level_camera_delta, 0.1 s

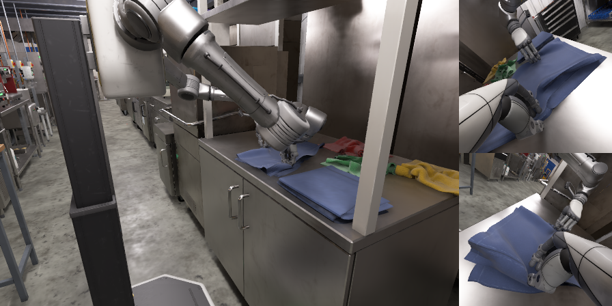R 242 401 1015, 0 100 0, -41 0 91, 13, tips 16 36 134, 25 64 135, 7 65 135, -11 66 131. L 169 401 1284, 1 100 -2, -57 2 82, 14, tips 16 -36 134, 25 -66 135, 7 -66 135, -11 -66 131. Base. Camera 1280, -1 32 95, 100 2 0

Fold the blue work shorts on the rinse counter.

R500501500500500500502t500498500i500500500m500501500r500500500 L500500500500500500499t500500500i500501500m499500500r500500500
